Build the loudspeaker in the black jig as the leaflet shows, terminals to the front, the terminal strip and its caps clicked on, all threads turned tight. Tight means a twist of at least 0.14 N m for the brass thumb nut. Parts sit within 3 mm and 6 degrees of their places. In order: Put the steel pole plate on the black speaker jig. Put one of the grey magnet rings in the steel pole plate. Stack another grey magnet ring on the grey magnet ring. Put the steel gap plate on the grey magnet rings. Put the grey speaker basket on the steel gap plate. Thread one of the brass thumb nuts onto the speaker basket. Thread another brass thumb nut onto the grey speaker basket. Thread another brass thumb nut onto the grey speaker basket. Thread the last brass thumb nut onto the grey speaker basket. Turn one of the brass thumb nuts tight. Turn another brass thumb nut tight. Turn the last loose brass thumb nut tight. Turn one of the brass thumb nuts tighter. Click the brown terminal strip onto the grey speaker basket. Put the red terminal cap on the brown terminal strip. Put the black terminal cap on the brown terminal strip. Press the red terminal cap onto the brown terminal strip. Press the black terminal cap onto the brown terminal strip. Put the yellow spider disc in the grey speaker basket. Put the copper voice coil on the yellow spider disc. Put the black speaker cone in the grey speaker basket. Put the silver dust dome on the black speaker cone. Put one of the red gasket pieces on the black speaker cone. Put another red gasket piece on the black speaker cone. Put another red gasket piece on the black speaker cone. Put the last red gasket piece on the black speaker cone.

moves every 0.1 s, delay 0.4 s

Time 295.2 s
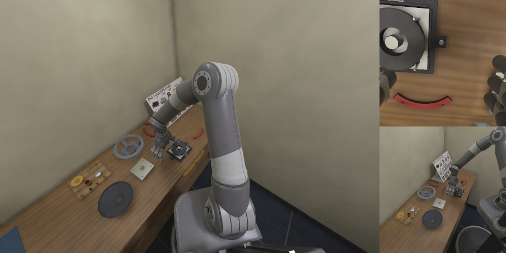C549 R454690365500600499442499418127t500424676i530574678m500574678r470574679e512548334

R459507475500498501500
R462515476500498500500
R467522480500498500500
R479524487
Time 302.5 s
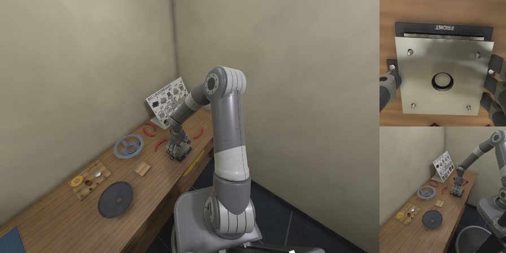C549 R480703380500600499439500421109t500433676i530566678m500565678r470566679e526555343

hold
R500500500t500517501i500491501m500490501r500491501
Rt500499500i500499500m500500501r500500501
Rt500499500i500501500m500502500r500502500
Rt500498500i500503500m500502500r500502500
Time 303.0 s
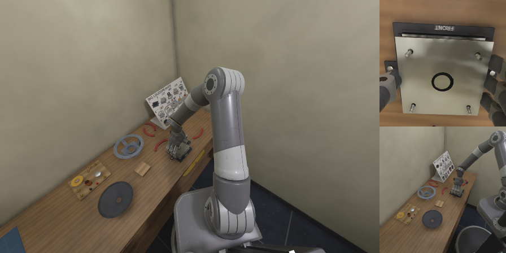C549 R480704380500600499439499421109t500433676i530566678m500565678r470566679e526555343

Rt500497500i500504500m500503500r500503500
Rt500491500i500508500m500507500r500508500
Ri500506500
Rt500495500i500503500r500503500
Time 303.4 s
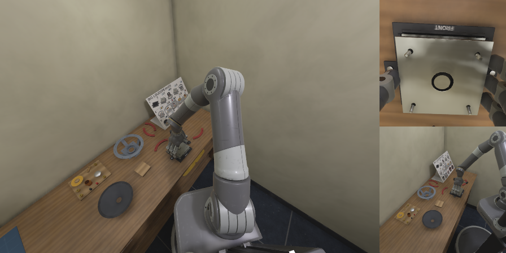C549 R480704380500600499439499421114t500430676i530568678m500568678r470568679e526555343

Rt500499499r500500499
Rt500501500
hold
hold
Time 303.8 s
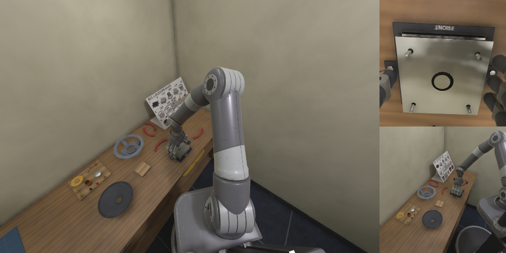C549 R480704380500600500439499421128t500423676i530574679m500574679r470575679e526555343

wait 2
R501494500
R501484500
R500477500
R500478499
R500484500
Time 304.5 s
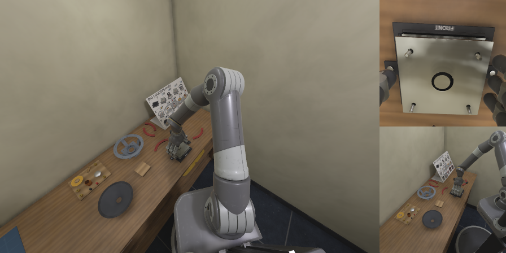C549 R480703380500600499439499421127t500423676i530574679m500574678r470574678e526555343

hold
hold
hold
hold
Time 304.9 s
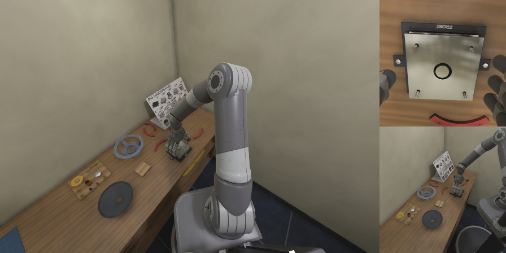C549 R480694380500600500439500421127t500423676i530574679m500574678r470574678e528550338

hold
R487494500t500508500i500493500m500493500r500491500
R472488501t500512500i500489500m500489500r500488500
R458486501500501500500i500489500m500489500r500488500
R450486500t500507500i500489500m500489500r500488500
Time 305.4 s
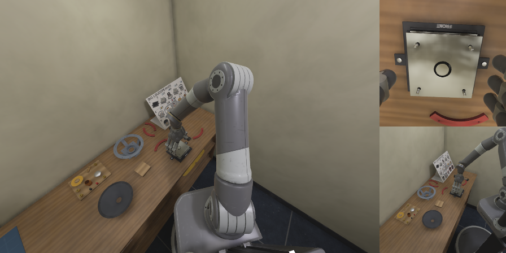C549 R480694380500600500439499421127t500423676i530574679m500574678r470574678e528550338

R447488501t500505500i500489500m500489500r500488500
R446490501500501500500t500505500i500489500m500489500r500488500
R445494501t500507500i500489500m500489500r500488500
R445495501t500509500i500489500m500488500r500489500
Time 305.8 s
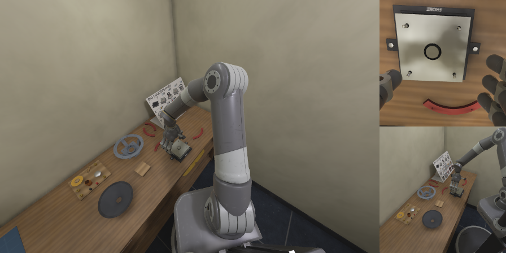C549 R466689380500600499438499421106t500434676i530563678m500563678r470562678e520551338

R446498501501501500500t500510500i500489500m500489500r500495500
R445499502t500510500i500495500m500495500r500496500
R445500501t500511500i500496500m500496500
R445500501500501501500t500506500i500499500m500499500r500499500
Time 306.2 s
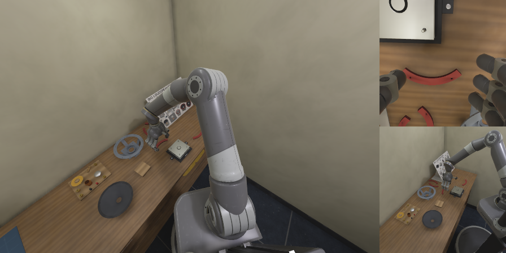C549 R442685381500600499437499422087t500439676i530550678m500550678r470547678e507557341

R445500501t500507499i500494499m500494499r500495499
R445500502t500503500i500499500m500499500r500499500
R446504501501501500500t500507499i500497499m500497499r500497500
R451508501t500516497i500493499m500493499r500493499
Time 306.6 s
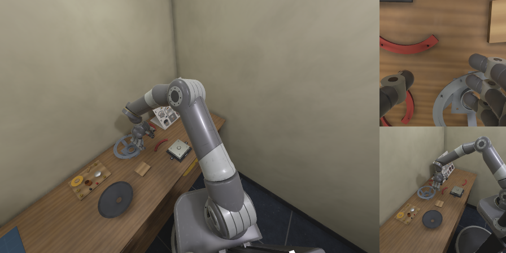C549 R415685381500600499436499423066t500452676i530542679m500541678r470542678e491567342

R468516501t500502500i500501500m500502500r500501500
R486521500
R497514501
R500504501
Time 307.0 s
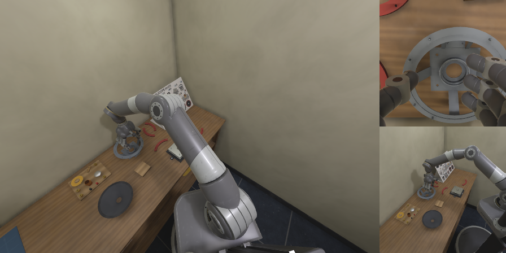C549 R392687382501600499435500424053t500460675i530537678m500537677r470537678e473583339

R500499500501500501500
Rt500499500i500501500
hold
hold
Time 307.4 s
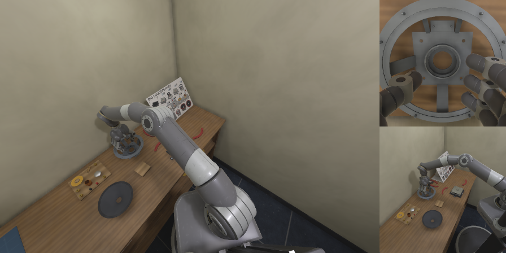C549 R388692382501600500435500424058t500459676i530539678m500540678r470540678e469589339

R501511501
R501523501
R501529501
R500527500
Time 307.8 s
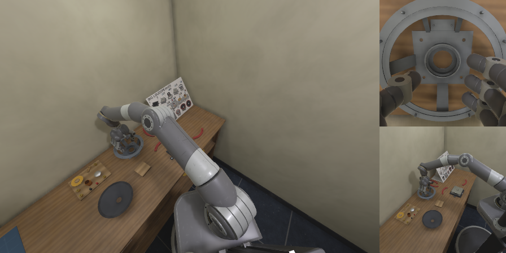C549 R388692382500600500435500424059t500458676i530540678m500541678r470540678e469589339

R500521499
R500514500
R500507500
hold
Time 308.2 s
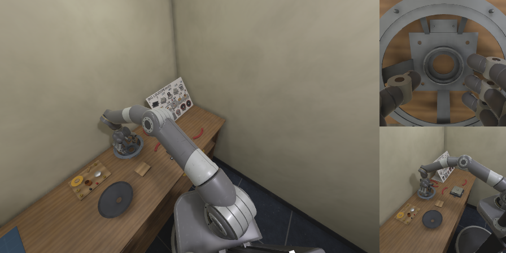C549 R388702383500600500435500424059t500458676i530540678m500541678r470540678e468595340

hold
hold
Rt500505500i500495500m500495500r500495500
hold
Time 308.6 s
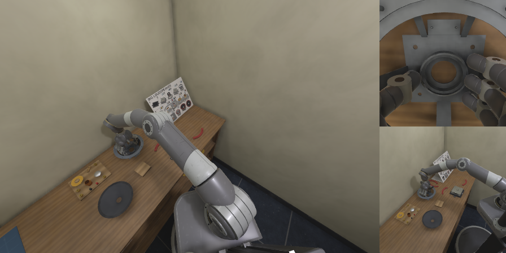C549 R388707382500600500435500424059t500458676i530540678m500541678r470540678e467597340

Rt500505500i500495500
Rt500505500i500495500m500495500r500496500
Rt500505500i500495500m500495500r500496500
Rt500505500i500495500r500496500
Rt500505500i500495500m500501500r500496500
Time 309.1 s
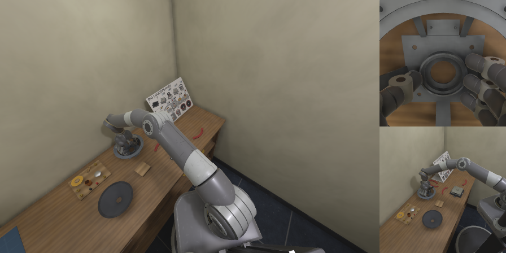C549 R388707382500600500435500424054t500461676i530536678m500538678r470536678e467597340

Rt500505500i500495500m500501500r500496500
Rt500505500i500495500r500496500
Rt500505500i500499500r500496500
Rt500499500i500500499r500496501
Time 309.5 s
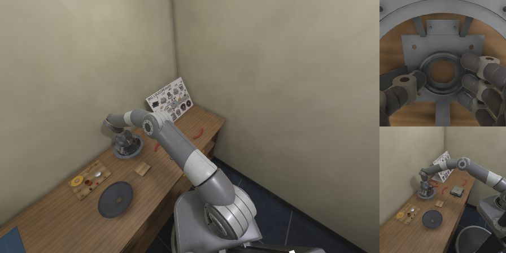C549 R388707382500600500435500424047t500466676i530531678m500537678r470532678e467597340

Rt500506498i500496499m500497500r500498500
Rt500518494i500489497m500490498r500492497
Rt500529488i500483495m500484496r500486495
Rt500532487i500482495m500482496r500484495
hold
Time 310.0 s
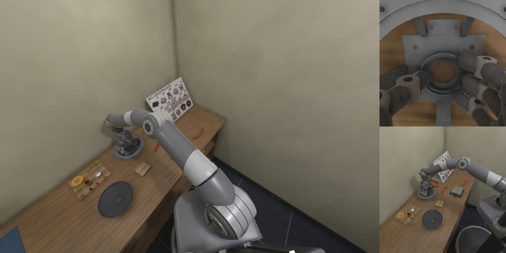C549 R388707383500600500435500424045t500469676i530529678m500538678r470528678e467597340

hold
R500498500
R501494500
R505483500
R512474500
R529475500e526466508
R544484500
R552488500
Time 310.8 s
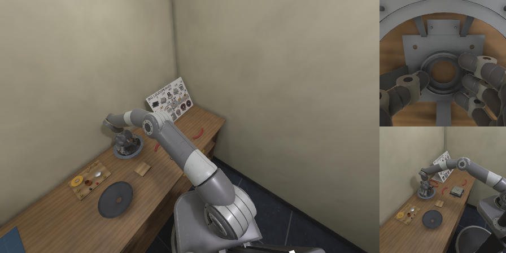C549 R388706382500600500435500424045t500469676i530529679m500538678r470528678e469594340

R552488499
R551489498
R551489499
R551489499
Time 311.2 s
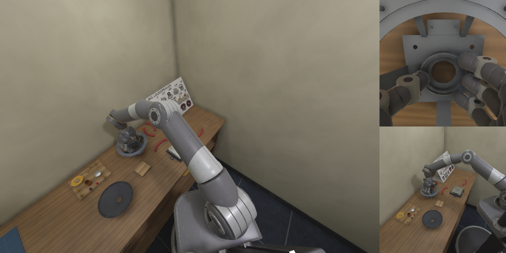C549 R402697382500600501435500424045t500469676i530529679m500538678r470528678e482578343

R551489499
R551489499
R551489500
R551490500
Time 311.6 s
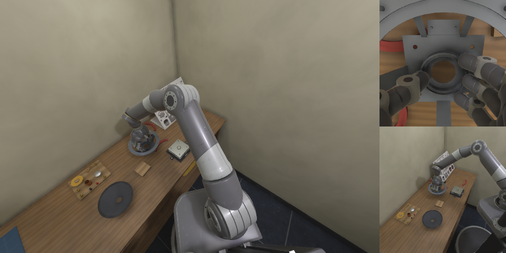C549 R425693382499600501435500424045t500469676i530529679m500538678r470528678e498564343

R551490499
R551489499
R551490499
R549496499
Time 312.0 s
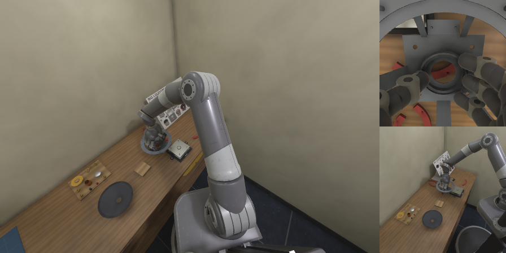C549 R450688381500600501435500424045t500469676i530529679m500538678r470528678e513554340

R544504499
R527513500
R511518500
R502513500
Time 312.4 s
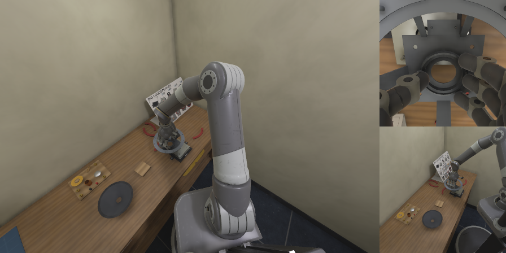C549 R470685381500600501435500424045t500469676i530529679m500538678r470528678e526546334

hold
hold
hold
hold
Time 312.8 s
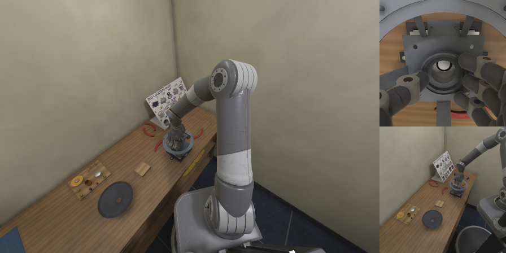C549 R480691380500600500435500424045t500469676i530529679m500538678r470528678e528548336

R499503500
R499506500499500500500
R499506500
R499504500
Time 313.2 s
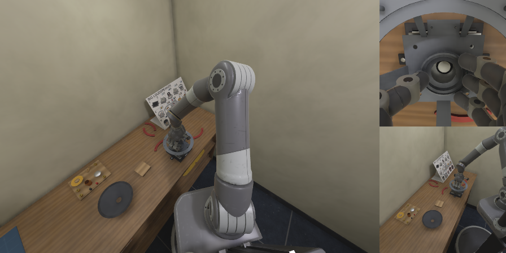C549 R480691380500600500435500424045t500469676i530529679m500538678r470528678e528548336

hold
hold
hold
R501501500501500500500
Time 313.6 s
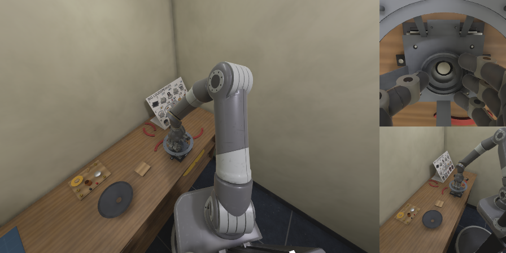C549 R480694380500600499435499424045t500469676i530529679m500538678r470528678e527550338

R501504500
R500504499
R500503500
R501501500
hold
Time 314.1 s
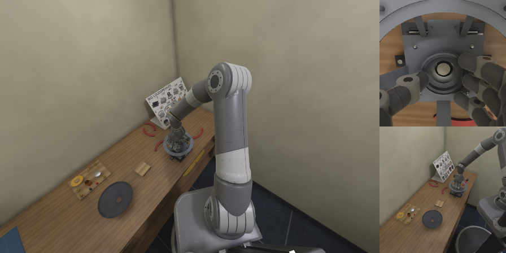C549 R480695381500600500435500424045t500469676i530529679m500538678r470528678e527550339

R500500500
hold
hold
R500501500t500528489i500484495m500484496r500487495
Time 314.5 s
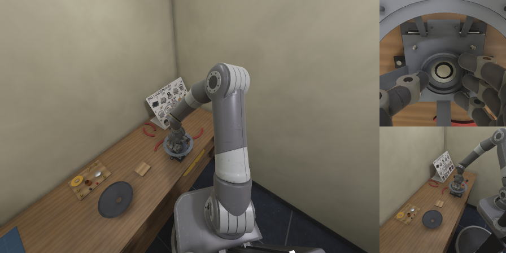C549 R480696381500600500435500424045t500469676i530529679m500538678r470528678e527551339

Rt500513495i500495498m500491498r500497498
Rt500495499i500507499m500500499r500508499
Rt500488500i500511500m500503500r500512500
Rt500486500i500512500r500513500
Rt500490500i500507500m500504500r500507500
Rt500496500m500503500r500502500
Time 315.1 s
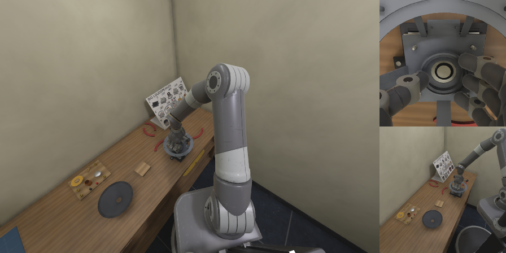C549 R480697381500600500435500424045t500469675i530530678m500538678r470529677e527551339

hold
Rm500499500
Rm500499500
hold
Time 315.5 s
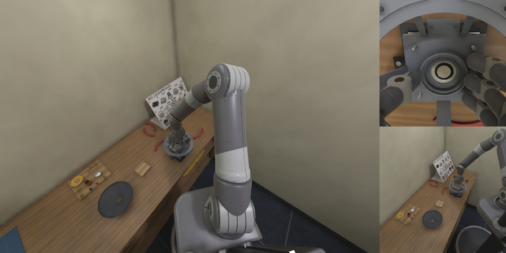C549 R480697381500600500435500424061t500457675i530541678m500542678r470541678e527551339

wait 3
R500493500
R500483500
R500473499
R500466499
R500466500
R500473500
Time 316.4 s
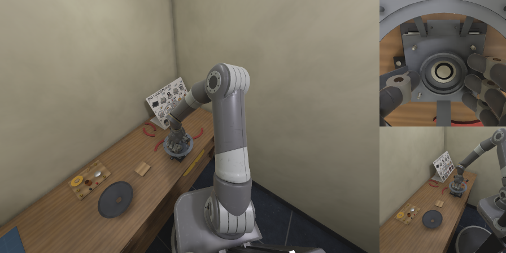C549 R480695380500600500435500424061t500457675i530541678m500541678r470540678e527549337

R500484500
R500493501
hold
R500500500
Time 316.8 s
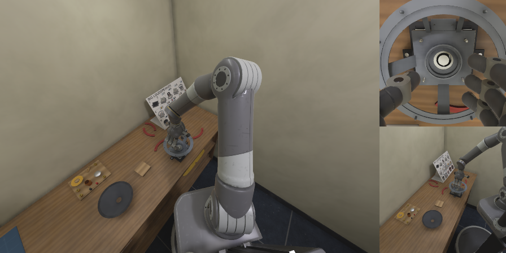C549 R480681381500600501435501424061t500457675i530541678m500541678r470540678e530542330

hold
hold
hold
Rt500505502i500498501m500498501r500499502
